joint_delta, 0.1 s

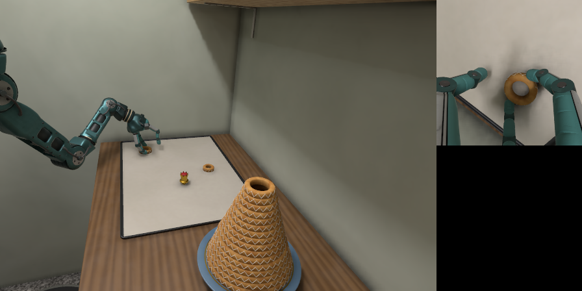R joints -25 29 94 -49 -82 -134, 603 105 33, 32 -20 -93, -78 50 -37, 69, tips 0 -48 153, 35 20 156, -35 20 156. Torso joints 612. Base. Camera -3 -859 583, 68 60 -43, 68 -73 7

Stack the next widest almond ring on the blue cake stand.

R508515535506468461485t500500500i493495499m507495499 B500500500
